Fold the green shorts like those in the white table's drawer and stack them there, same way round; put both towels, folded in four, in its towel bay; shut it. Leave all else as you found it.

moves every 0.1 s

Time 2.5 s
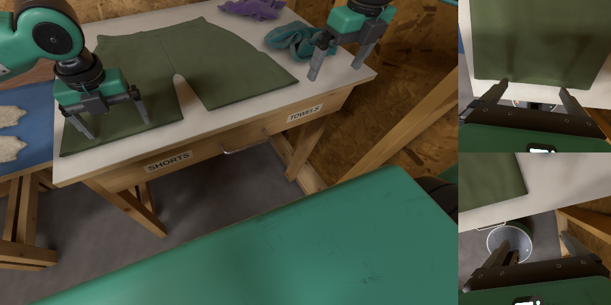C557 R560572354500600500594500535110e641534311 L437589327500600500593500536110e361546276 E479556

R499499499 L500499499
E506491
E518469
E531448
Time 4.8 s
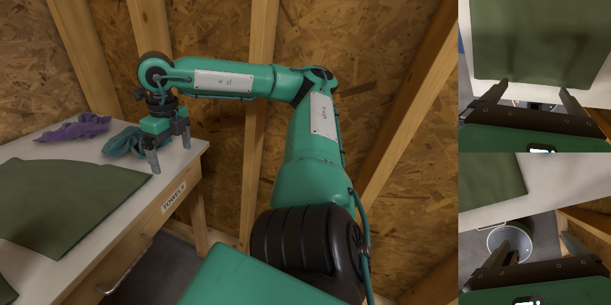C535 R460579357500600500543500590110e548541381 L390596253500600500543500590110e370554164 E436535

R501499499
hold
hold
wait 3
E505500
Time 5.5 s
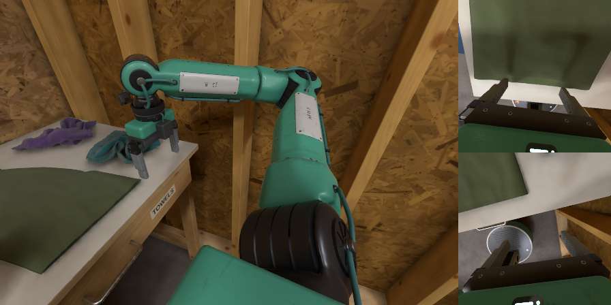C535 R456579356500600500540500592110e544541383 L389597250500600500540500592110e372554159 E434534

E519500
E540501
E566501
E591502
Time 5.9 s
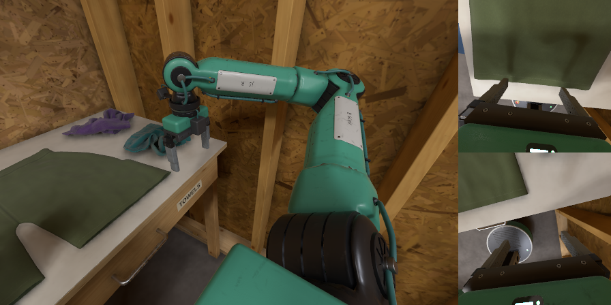C535 R481579362500600500557500582110e572541372 L396597271499600500557500582110e362554185 E445535

E614502
E635503
E651503
E663503
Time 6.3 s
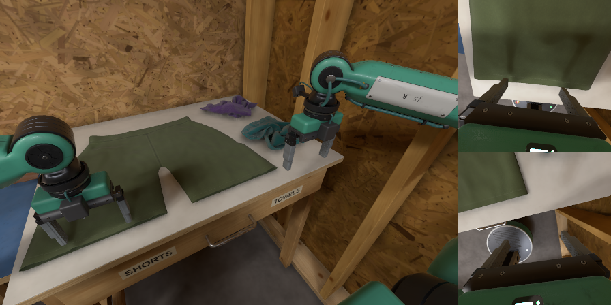C535 R559579350500600500593500536110e640541306 L437596323499600500593500536110e361553271 E479535

E671503
E675504
E674504
E668504
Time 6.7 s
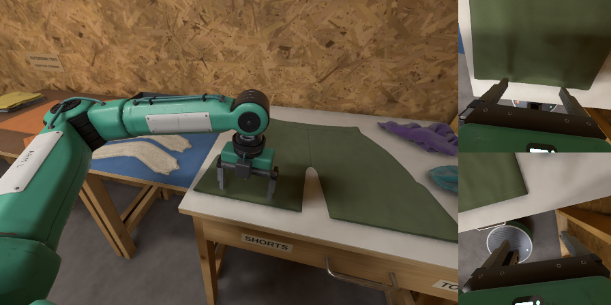C536 R627579275500600500592500461110e655540188 L520596340500600500592500461110e430553356 E523536

E657503
E642503
E623502
E601502
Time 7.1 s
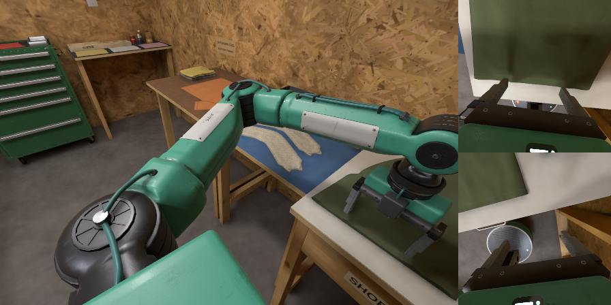C537 R630579193500600500552500415110e603540106 L581596308500600501553500415110e516553374 E559537

E576502
E549501
hold
hold
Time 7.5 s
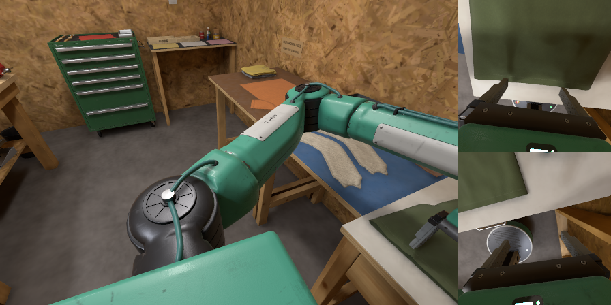C537 R619579167500600500533500406110e574540087 L596596289500600501533500406110e547553367 E571537

hold
hold
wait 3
E494501
E477503
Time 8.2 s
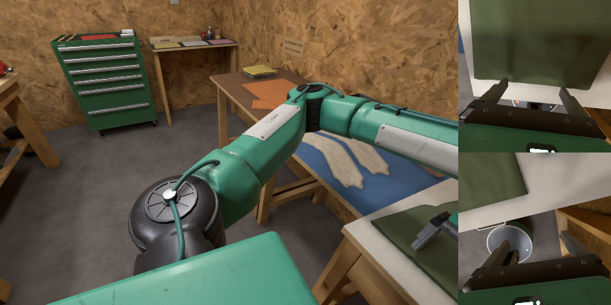C537 R620578167500600500534500406110e575540087 L595596290500600501534500406110e546553367 E571537

E450506
E419510
E390514
E367517
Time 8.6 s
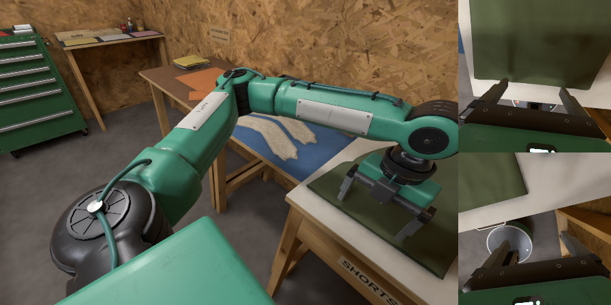C540 R634578214500600500565500424110e620539123 L568595320500600501565500424110e494552375 E550540

E351519
E342520
E341520
E349519
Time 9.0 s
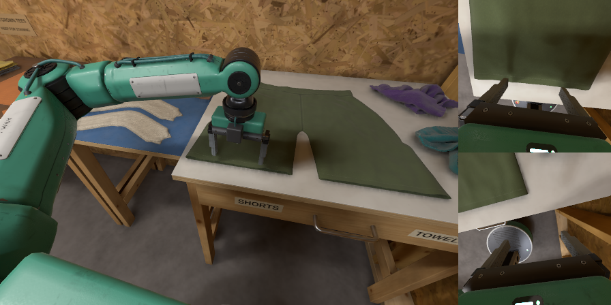C545 R613576303500600500598500482110e660537224 L495593343500600500598500482110e403550339 E511545

E364517
E388514
E417510
E449506
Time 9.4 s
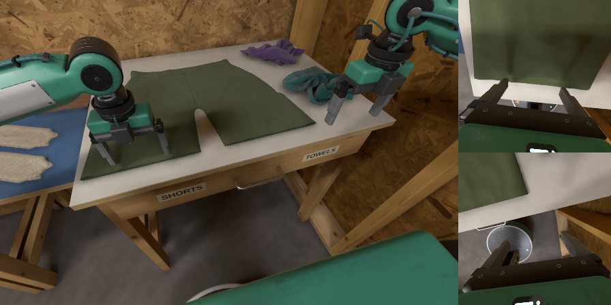C548 R567575348500600500596500529110e645536299 L444592329499600500595500530110e364549283 E483548

hold
hold
hold
hold
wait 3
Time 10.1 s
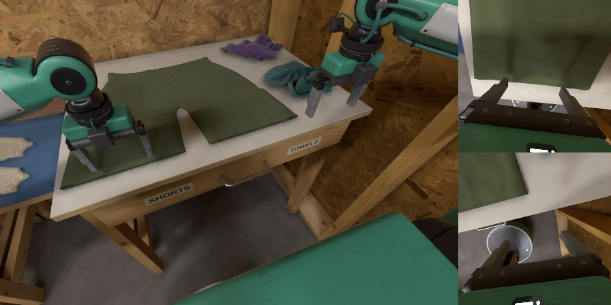C549 R561575352500600500594500535110e641536308 L438592326499600500594500535110e362549275 E480549

R499496499 L499497499
R499490499e499490501 L499491499e500492500
R500482498e499483501 L499483499e500484500
R500476498e499478501 L500477498e500480500
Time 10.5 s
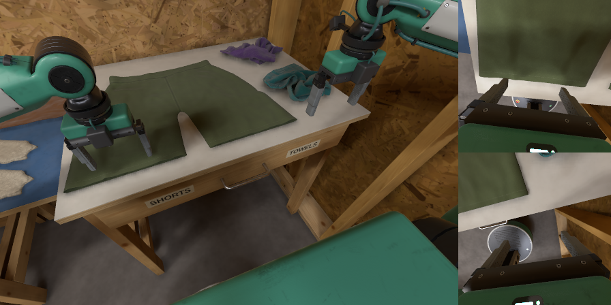C549 R561573352500600500594500535110e641537308 L438591326500600500594500535110e361549275 E480549

R499476498e499478502 L500475498e500480500
R499477499e499478502 L499477499e500479500
R500477499e499477501 L499478499e500479500
R500477499e499477501 L500477499e500479500
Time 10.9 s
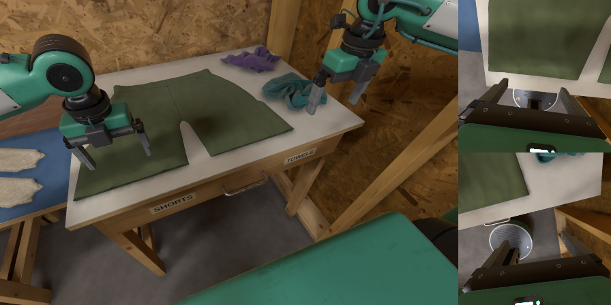C549 R561573352500600500594500535110e641537308 L438590326500600500594500535110e361549275 E480549

R499479498e499478501 L500479499e500480501
R499479499e499478501 L499479499e500480500
R499480499e499480501 L499481499e500482500
R499482499e499482502 L499482499e500484500
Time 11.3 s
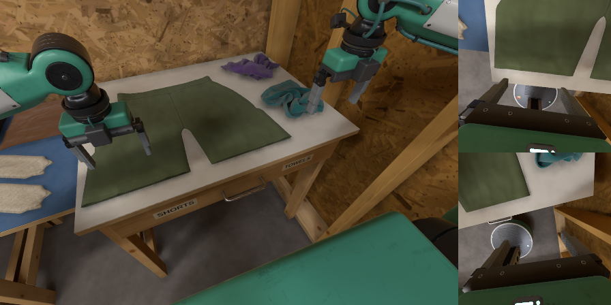C549 R560572352500600500594500535110e641536308 L438590326500600500594500535110e362549275 E480549

R500481498e499481501 L500482499e500483501
R500482498e500480501 L500483498e500483500
R499488498e500484501 L500489498e500487500
R499496499
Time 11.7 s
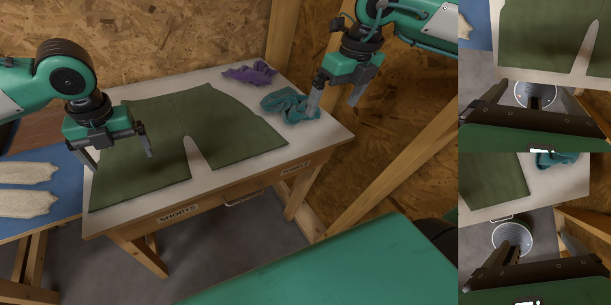C549 R560574352500600500594500535110e641536308 L438592326499600500594500535110e361549275 E480549

hold
hold
hold
hold
B498501500
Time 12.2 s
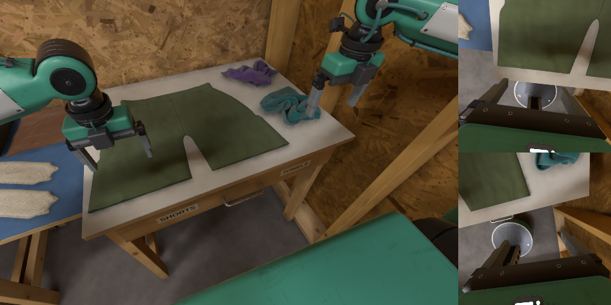C549 R560574352500600500594500535110e641536308 L438592326499600500594500535110e361549275 E480549

B490505502
B478511505
B465517507
B456522508
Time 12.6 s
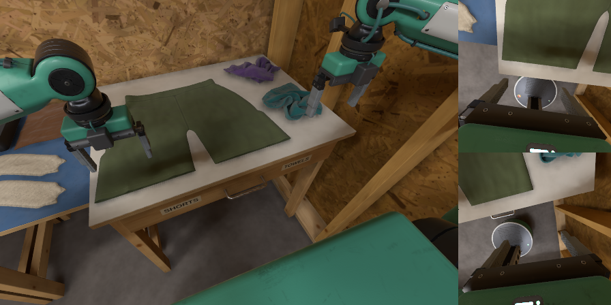C549 R560574351500600500594500535110e641536306 L438592325499600500594501535110e361548273 E480549

B449525509
B448526510
B449525510
B455522509
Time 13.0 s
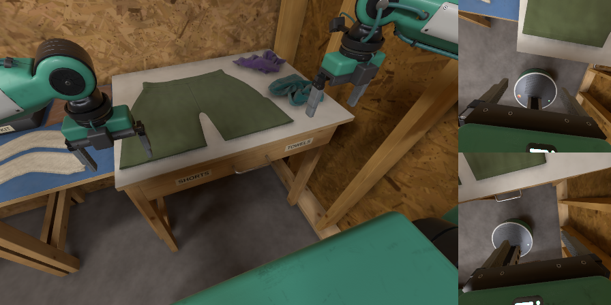C549 R561574352500600500594500535110e641536308 L438591326500600500594500535110e362549276 E480549

B463518507
B474513505
L500500501 B487507503
hold
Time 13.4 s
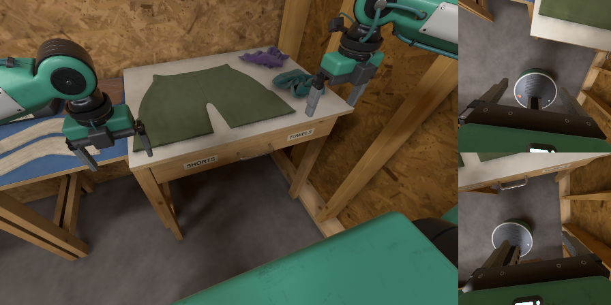C549 R560574353500600500594500535110e641536310 L438591327500600501594500535110e362549277 E480549

hold
hold
hold
hold
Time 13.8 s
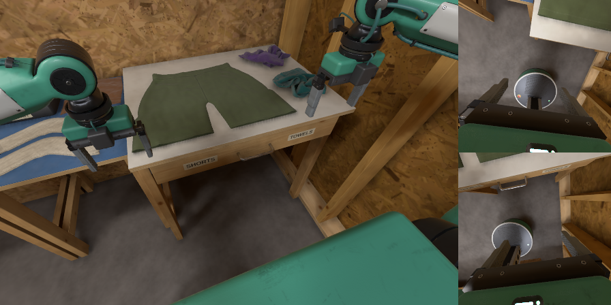C549 R560574352500600500594500535110e641536307 L438592326499600500594500535110e361549275 E480549

hold
hold
hold
hold
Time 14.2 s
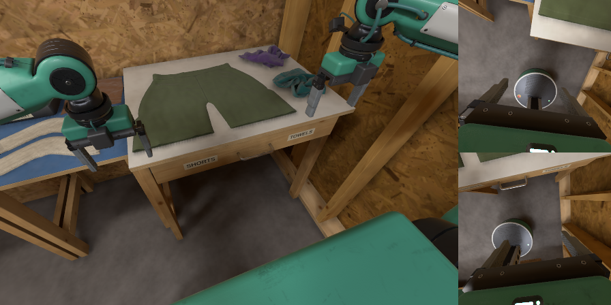C549 R560574352500600500594500535110e641536308 L438592326500600500594500535110e361549275 E480549

R499500498501501501460
R495508500502505504460
R491517503503509507460
R490521505504510509461
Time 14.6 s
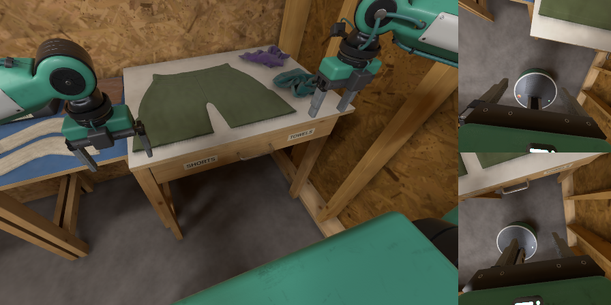C549 R558578353494600503596505528064e642539307 L438592326500600500594500535110e361549275 E480549

R490521504505511510500
R490520503505511510500
R490520504505511510500
R489520505505511510500
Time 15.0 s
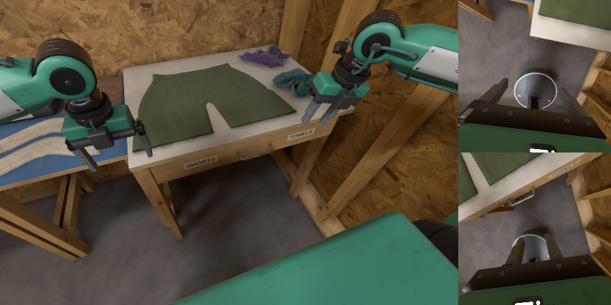C549 R554588355480597512598518512044e645547303 L438592326499600500594500535110e361549275 E480549

R490520504505511509500
R490520504504511509500
R490519505505511510500
R491519505505511510500
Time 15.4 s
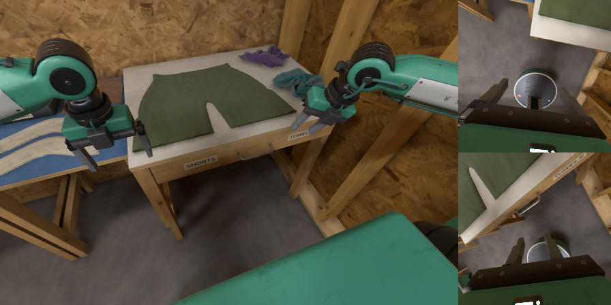C549 R550598358469592523595532497044e648552299 L438592326500600500594500535110e361549275 E480549

R491519504505511509500
R491520504505511509500
R491520505505511510500
R491519505505511510500
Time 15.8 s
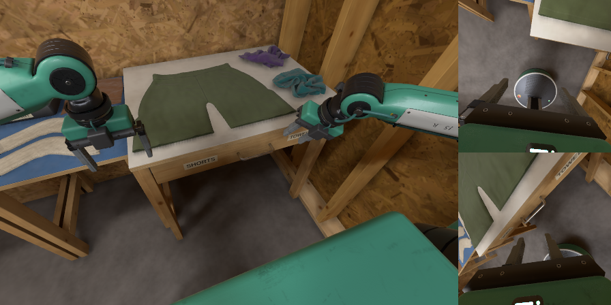C549 R546607361461585535587546484044e649556297 L438592326500600500594500535110e361549275 E480549

R491519505504511510500
R491518505504510509500
R492519504505510509500
R492519504505511510500
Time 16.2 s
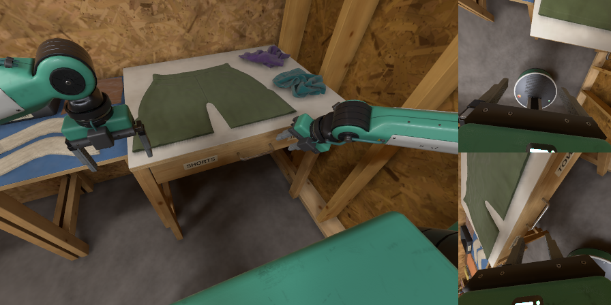C549 R542616364456577547576560474044e649557297 L438592326499600500594500535110e361549275 E480549

R492519504505511510500e495502511 Le500501502
R492518505505511509500e493503514 Le501501502
R492518505504511509500e492504516 Le501501502
R494512503503508507500e494507512 Le500501502
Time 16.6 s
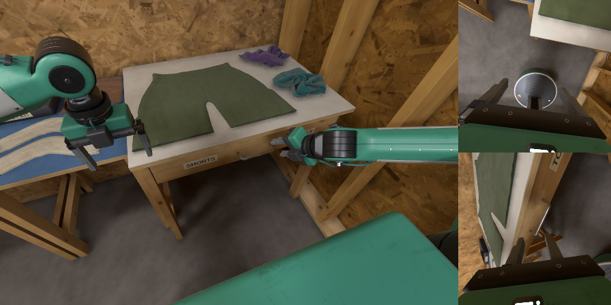C549 R539625366455566559561572467044e646557303 L438591326499600500594501535110e362548275 E480549

R496508501502505504500e496510506 Le500500501
R498506500502504503500e497511502
R499504500e499509501
R499501499501501501500e500507499
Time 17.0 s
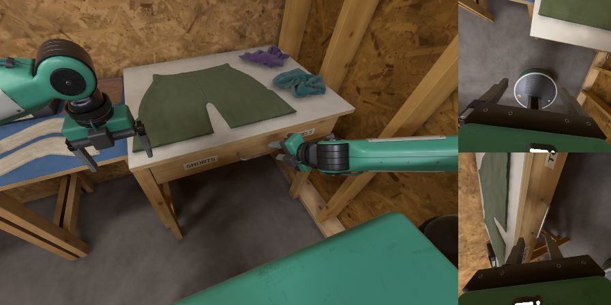C549 R538628367455563564555575465044e645562304 L438592326499600500594500535110e361549275 E480549

R499499499e499507499
hold
hold
hold
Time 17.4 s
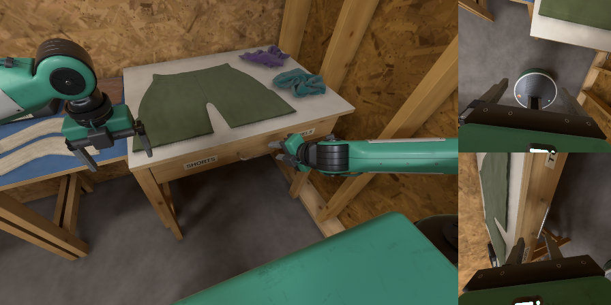C549 R537628367455562564555576465044e646563303 L438592326499600500594500535110e361549275 E480549

hold
hold
R499499498
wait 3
R499499498
R498500496498500501500
R496503493495500503500
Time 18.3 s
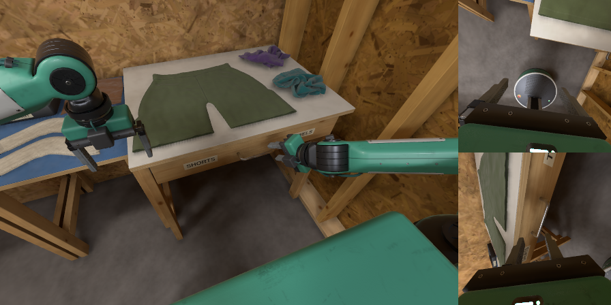C549 R537629366454563563554576463044e646563303 L438592326499600500594500535110e361549275 E480549

R493506489492501506500
R489509485488501509500
R486510480484502512500
R483510477481503514500
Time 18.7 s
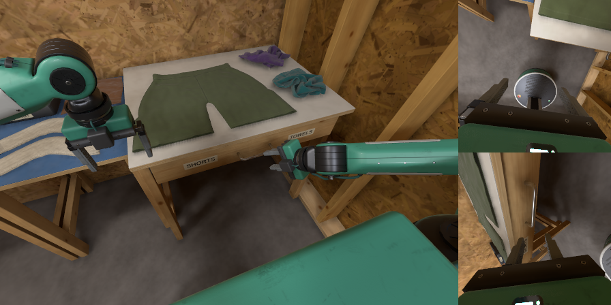C549 R532633359445567550541574446044e645564304 L438592326499600500594500535110e361549275 E480549

R481508474478504517500
R479506471474505519500
R477502471472507521500
R476498472470509522500
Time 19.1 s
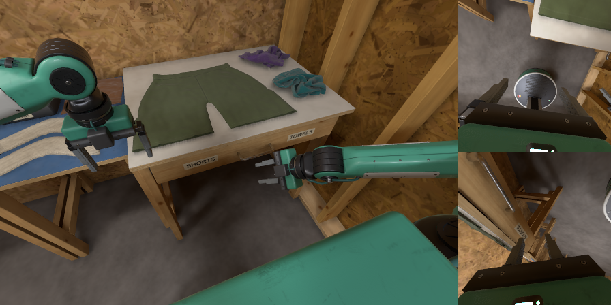C549 R522635347429564529514554417044e644566305 L438592326499600500594500535110e361549275 E480549

R475493475468511523500
R476488480466513525500
R479485486465516526500e497502506
R482483494465518525500e495502508
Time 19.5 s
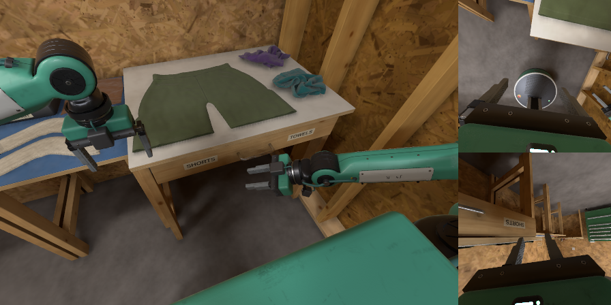C549 R513630340412545518482503402044e643568307 L438592326499600500594500535110e361549275 E480549

R485482502464520525500e495504508
R490485510464522524500e496506506
R496488518465524523500e496507505
R502493523467526521500e495507505
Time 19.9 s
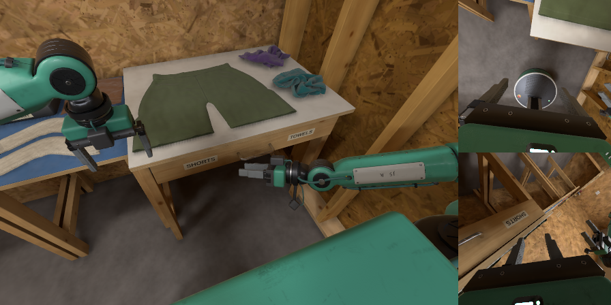C549 R510624346408524531461443428044e642569309 L438592326500600500594500535110e361549275 E480549

R507499527468527520500e496505506
R513506528470527518500e496504506
R518511528472527516500e495504506
R521516526474527513500
